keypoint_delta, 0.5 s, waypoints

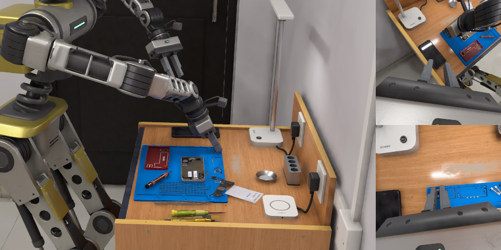R 114 806 1769, 50 87 7, 13 0 -99, 9. L -23 634 1960, 41 79 -46, -75 0 -66, 28. Base. Camera 825, 1 38 92, 100 -3 0

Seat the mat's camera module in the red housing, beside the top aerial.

R500500500500500496499500504 L500500500
